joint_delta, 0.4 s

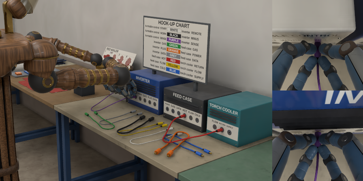R joints 1 83 -89 71 -131 79 31, 867 167 86, 59 -2 -81, -59 -69 -41, 13, tips 0 -18 179, 17 0 179, -1 15 179, -15 2 179. L joints 51 99 -108 97 -116 48 15, 871 326 84, 59 0 -80, 57 -71 42, 15, tips 0 17 179, 17 0 179, -2 -17 176, -17 -3 176. Torso joints 204. Base. Camera -654 -1920 821, 58 77 -26, 80 -60 1

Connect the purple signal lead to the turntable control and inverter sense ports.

R513493479541448494546487t500500500i500500500m499480489r518500489 L520483498534412492557485t500500500i500500500m501515491r517501491 B501500499
